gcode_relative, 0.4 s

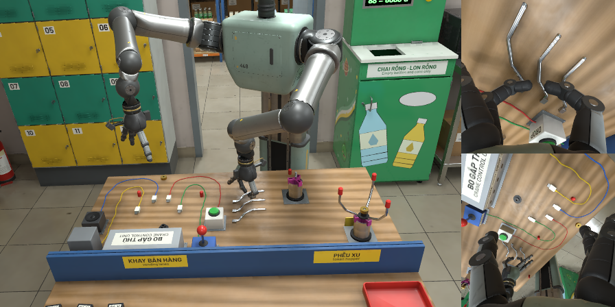R 542 -260 301, 0 1 -100, -41 -91 -1, 126, tips 0 -74 145, 23 100 132, 0 73 147, -23 103 129. L 305 32 41, 0 1 -100, 48 88 1, 16, tips 0 18 129, 23 -102 130, 0 -16 130, -23 -102 130. Base. Camera 1421 680 996, -73 -46 -51, -51 86 -5

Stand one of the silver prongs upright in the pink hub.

T1 G91 G1 X0.0 Y0.0 Z0.0 A0.0 B0.0 C0.0 S115.2
T1 M100 (thumb) 0.0 5.4 0.6
T1 M100 (middle) 0.0 -5.6 0.2
T2 G91 G1 X-7.5 Y5.2 Z-29.6 A-0.4 B0.2 C1.9 S15.8
